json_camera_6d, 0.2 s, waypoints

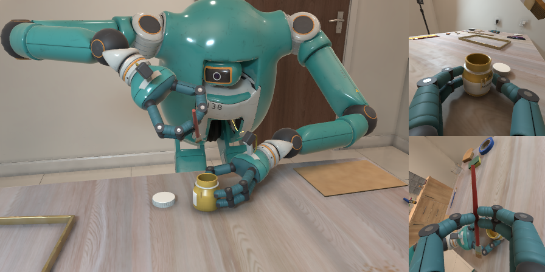R -14 -17 677, 72 66 -21, -69 70 -19, 3, tips 0 -11 129, 12 8 130, -12 8 130. L 15 113 768, -76 41 -50, -62 -26 74, 46, tips 0 33 145, 12 -30 146, -12 -30 146. Camera 394, 0 -94 -34
{"right": {"position": [-0.014, -0.017, 0.677], "rotation": [-0.023, -0.282, -0.959, -0.694, 0.695, -0.188], "gripper": 0.003, "thumb": [0.000, -0.011, 0.129], "index": [0.012, 0.008, 0.130], "middle": [-0.012, 0.008, 0.130]}, "left": {"position": [0.015, 0.113, 0.768], "rotation": [-0.169, -0.873, -0.457, -0.624, -0.263, 0.736], "gripper": 0.046, "thumb": [0.000, 0.033, 0.145], "index": [0.012, -0.030, 0.146], "middle": [-0.012, -0.030, 0.146]}}

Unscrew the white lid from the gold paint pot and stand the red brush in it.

{"right": {"position": [0.016, -0.029, 0.683], "rotation": [0.142, -0.666, -0.732, -0.581, 0.543, -0.606], "gripper": 0.000, "thumb": [0.000, -0.009, 0.127], "index": [0.012, 0.007, 0.129], "middle": [-0.012, 0.007, 0.129]}, "left": {"position": [0.015, 0.113, 0.768], "rotation": [-0.168, -0.873, -0.457, -0.624, -0.265, 0.735], "gripper": 0.032, "thumb": [0.000, -0.001, 0.132], "index": [0.012, -0.004, 0.138], "middle": [-0.012, -0.004, 0.138]}}
